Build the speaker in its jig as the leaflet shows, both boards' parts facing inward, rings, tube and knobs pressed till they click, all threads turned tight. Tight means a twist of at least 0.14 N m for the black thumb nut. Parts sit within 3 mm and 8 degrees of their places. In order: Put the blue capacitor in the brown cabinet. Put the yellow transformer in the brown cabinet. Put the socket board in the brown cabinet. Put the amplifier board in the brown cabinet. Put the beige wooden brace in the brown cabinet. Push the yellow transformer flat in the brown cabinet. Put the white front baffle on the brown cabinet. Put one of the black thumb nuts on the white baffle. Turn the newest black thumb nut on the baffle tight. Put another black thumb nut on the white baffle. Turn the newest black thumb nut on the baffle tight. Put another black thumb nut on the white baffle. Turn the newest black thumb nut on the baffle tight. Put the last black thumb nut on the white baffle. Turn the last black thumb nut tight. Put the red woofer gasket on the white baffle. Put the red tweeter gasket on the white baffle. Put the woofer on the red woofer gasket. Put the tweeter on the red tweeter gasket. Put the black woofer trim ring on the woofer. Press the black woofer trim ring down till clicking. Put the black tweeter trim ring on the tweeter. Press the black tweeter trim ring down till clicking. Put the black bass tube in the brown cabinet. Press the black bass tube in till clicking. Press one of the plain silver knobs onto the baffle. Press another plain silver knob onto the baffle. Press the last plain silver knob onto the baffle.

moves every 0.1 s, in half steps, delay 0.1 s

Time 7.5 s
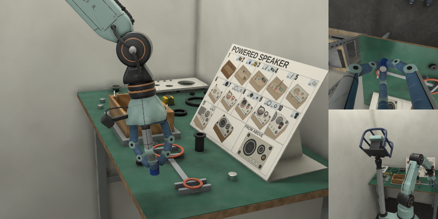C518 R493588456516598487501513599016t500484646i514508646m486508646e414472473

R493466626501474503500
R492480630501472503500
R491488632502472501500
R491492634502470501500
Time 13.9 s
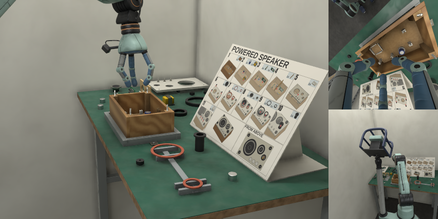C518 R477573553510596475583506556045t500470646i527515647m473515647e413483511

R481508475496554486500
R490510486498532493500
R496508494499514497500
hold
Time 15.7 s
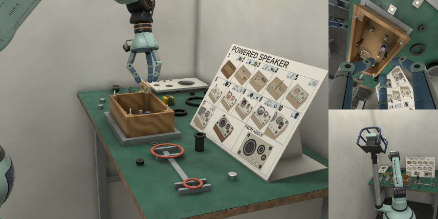C518 R489575578509595471595500530045t500470646i527515647m473515647e427482540

B539537499
B538536499
B537535499
B536534499
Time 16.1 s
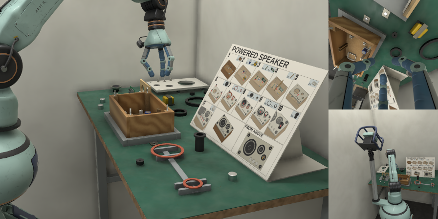C518 R500575599509595471595500530045t500470646i527515647m473515647e437482561

B533531499
R500502500 B530528499
B526524499
B521520499
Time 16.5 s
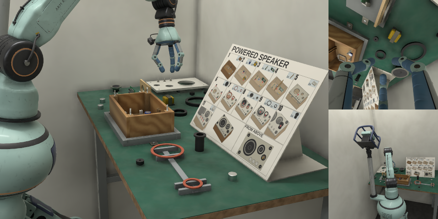C518 R507575614509595471595500530045t500470646i527515647m473515647e444482574

B517516500
B511511500
B506506500
hold
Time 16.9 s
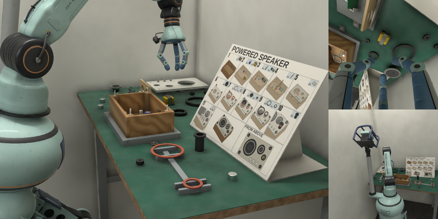C518 R512575622509595470595500530045t500470646i527515647m473515647e449482584

hold
hold
hold
hold
R497514503
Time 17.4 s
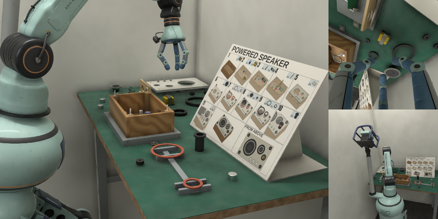C518 R511575621509595471595500530045t500470646i527515647m473515647e449482583

R493534508
R495570509
R496596507500498500500
R497584503
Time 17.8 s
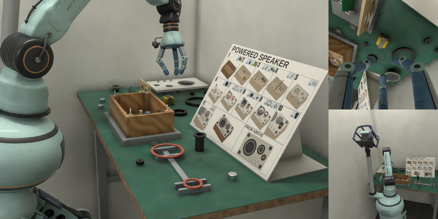C518 R511583623509595471595500530045t500470646i527515647m473515647e451485586

R499552502
R500524500
R500508500
hold
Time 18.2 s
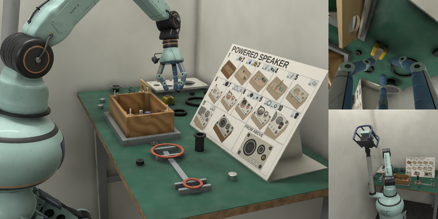C518 R510596623509595470595500531045t500470646i527515647m473515647e454490589

hold
hold
Rt500487501i496498501m504498501
hold
Rt500487501i496498501m504498501
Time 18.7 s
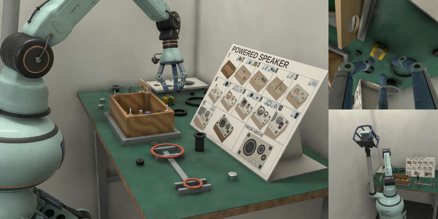C518 R510596623509595471595500531046t500468647i526515647m474515647e454490589

Rt500488500i496497501m504498501
Rt500490499i496497501m504498501
Ri496497501m504497501
Ri495498501m505497501
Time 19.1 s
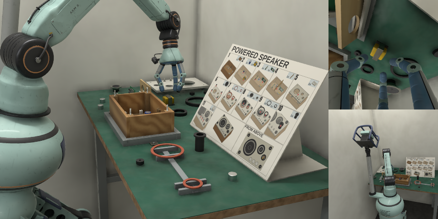C518 R510596623509595471595500531050t500450647i521512648m479512649e454490589

Ri494497500m506497500
Ri494497499m507496498
Ri493496498m508496497
Ri493496498m507496498
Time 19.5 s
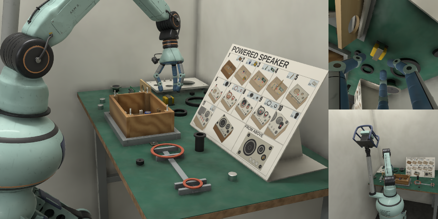C518 R510596623509595471595500531041t500448646i515509649m486508648e454490589

hold
R500502500
R498508499500498500500
R499520497500496500500
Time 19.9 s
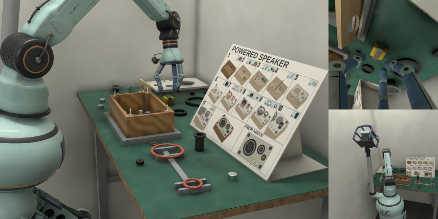C518 R510597623509595471595500531033t500448646i509505647m491505647e454490589

R498534499500496500500
R500544500
R500538500500498500500
R500526500
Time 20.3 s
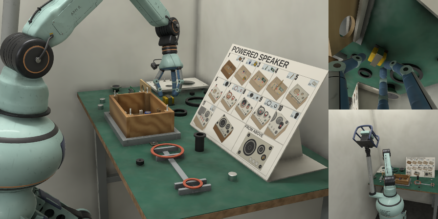C518 R510603623510595471594500533032t500448646i509505647m491505647e455492591

R500512500
hold
hold
hold
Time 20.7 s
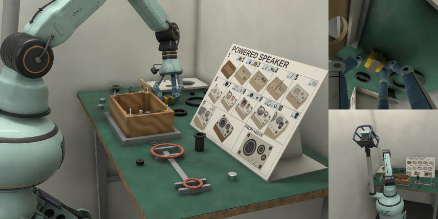C518 R510607623510595471594500533032t500448646i509505647m491505647e456494592

hold
Rt500516501i498499500m502499500
hold
Rt500514500
Rt500518497i498497499m502497499
Rt500523495i497495498m502495498
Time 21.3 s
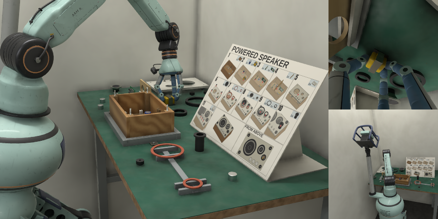C518 R510607623510595471594500533027t500456648i508507648m492507648e456494592

Rt500523494i496492497m503492496
Rt500523493i496489495m503489495
Rt500523493i495485494m504485494
Rt500523493i494484493m506484493
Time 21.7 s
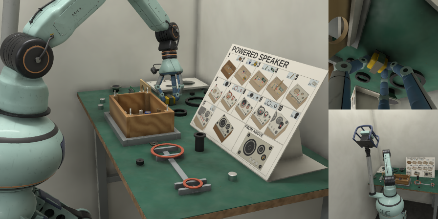C518 R510607623510595471594500533025t500460648i507508647m492508647e456494592

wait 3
R500498500
R500484500
R501462496
R504430480499500502500
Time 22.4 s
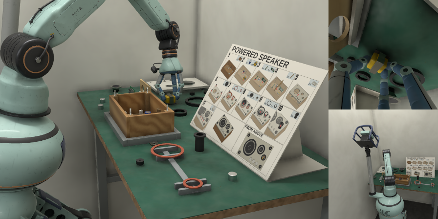C518 R510603623510595471594500534025t500460648i507508647m492508647e455492591

R507406458498500506500
R505410426498500508500
R498430396495500509500
R486454380495500509500
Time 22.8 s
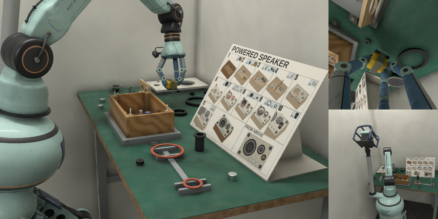C518 R511587611507595470594504534025t500460648i507508647m492508647e452483583

R476470374494502511500
R466482371494502511500
R461488374494500511500
R456494376494500511500
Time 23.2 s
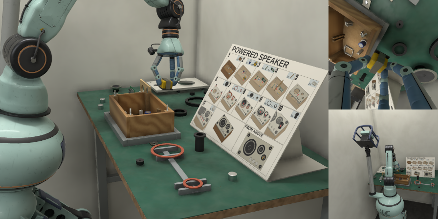C518 R504581580499594467593513533025t500460648i507508647m492508647e443471565

R454498378494500511500
R450502376494500511500
R449506378495502509500
R455516393496502507500
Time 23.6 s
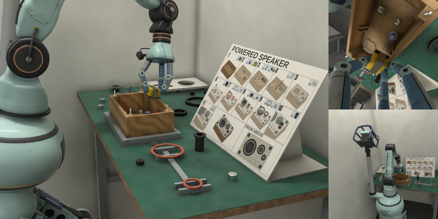C518 R493581553493593465592520533025t500460648i507508647m492508647e436465556

R463528412496500507500
R479552449
R493570483
R501562498
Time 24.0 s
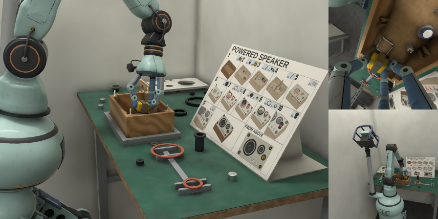C518 R488592541490592463592523532025t500460648i507508647m492508647e440467554

R502540501
R497522501
R497508501
hold
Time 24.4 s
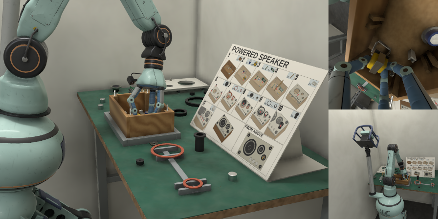C518 R488598541490592463592523532025t500460648i507508647m492508647e445469555

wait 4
R498500499
R494500498501500503500
R490500497503500503500
R489502496503500503500
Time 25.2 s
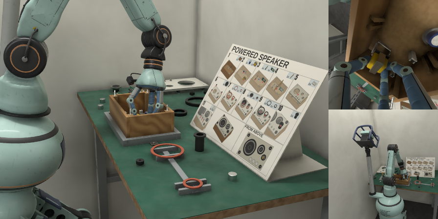C518 R487598541489592464592524532025t500460648i507508647m492508647e445469555

R492504498
R498508499
R500510500
R500510500
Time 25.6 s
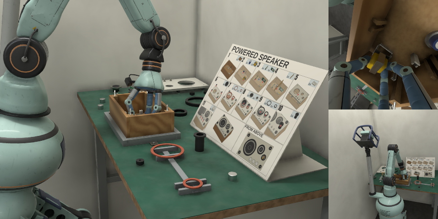C518 R486600540488593465591524533025t500460648i507508647m492508647e446470555

R500510500
R499510502
R499510502
R500510500
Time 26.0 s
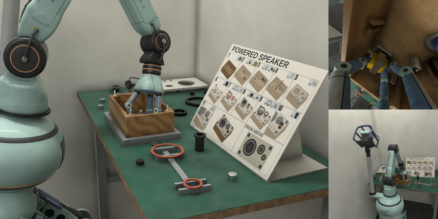C518 R485603540488593465591524533025t500460648i507508647m492508647e447471555

R500510500
R500508500
R500506500
Rt500508498i496490496m502494498
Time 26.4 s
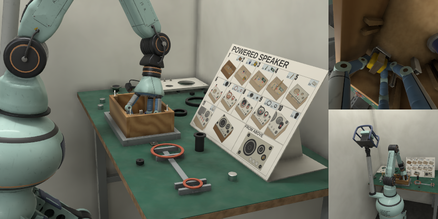C518 R486604541488593465591524533025t500459648i506507647m492507647e449472555

R500498500t500512497m503491498
Rt500513497i497490497m505489497
Rm505487496
Rm506485494
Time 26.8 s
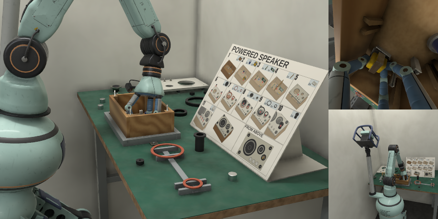C518 R486604540488593465591524533025t500458647i506507647m492506648e449472555

Rm507484492
hold
R498500499t500500499i503502500m498501500
Rt500483499i505504500m496503501
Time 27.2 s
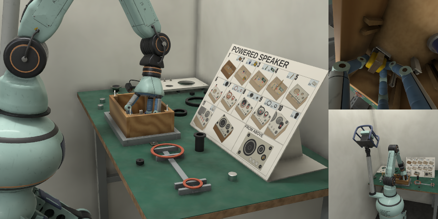C518 R486604540488593465591524533025t500456648i507505647m492505647e449472555

Rt500480499i505505500m494504502
Rt500480498i506504500m494504501
Rt500494499i506504501m499501500
Rt500498499i506503502m502498499
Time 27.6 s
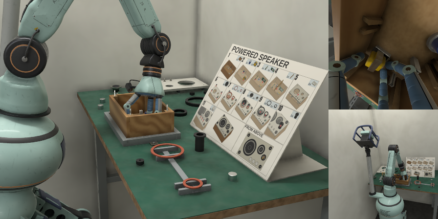C518 R486604541488593465591524533041t500444647i510508646m486509649e449472555

Rt500503500i504503503m504497499
Rt500507501i500500502
Rt500509502i496497501
R501504498t500505501i495495500
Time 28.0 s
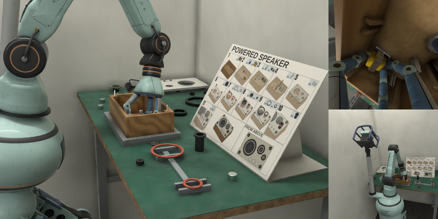C518 R485604541488593465591524533034t500450647i510509647m490506648e448471555

R501504498t500499500i495494500
Rt500496499i498496500
Ri502499501
R498498499t500503499i512505500m494503499
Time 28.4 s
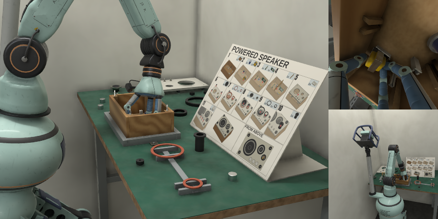C518 R486604540488593465591524533031t500449647i506505647m490506648e449472555

R498486499t500512500i513506500m491505499
R500470500
R500442500502500501500t500512500
R499418504t500502499i497498498m503498498
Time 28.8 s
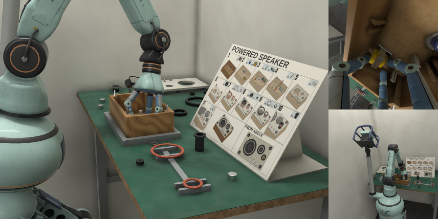C518 R485597540488593465591524533038t500460647i518510647m482510647e443468554

R490420530505500497500t500509497i487493493m513492493
R480440563508500494500t500517494i478487486m522487486
R468462593511500491500t500501501i505503502m495503502
R462478610514500488500t500507502
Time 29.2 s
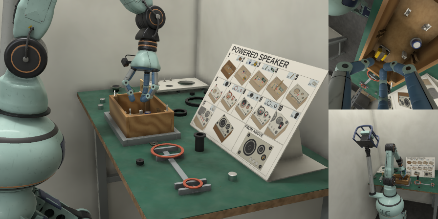C518 R481584553493595470592518534011t500473643i506502640m494502640e428462553

R458488615517500487500t500499502i510507505m490507505
R458494617519500487500t500509497i493496496m507496496
R458500617521500488500t500504501i503502501m497502501
R460500617523500487500
